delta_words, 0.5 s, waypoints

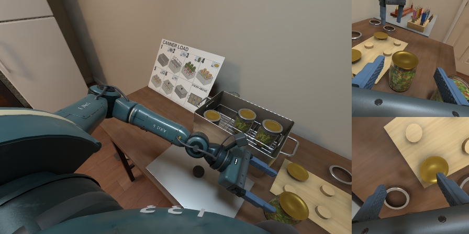R 582 432 75, -2 100 1, -45 -2 89, 87. L 235 385 148, 85 27 -46, -48 1 -88, 87. Base. Head 33 43. Camera 520, 0 68 73, 100 0 0

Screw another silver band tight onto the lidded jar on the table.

R right 80 down 15 near 12 cw 7 L right 0 B500500500 E499500
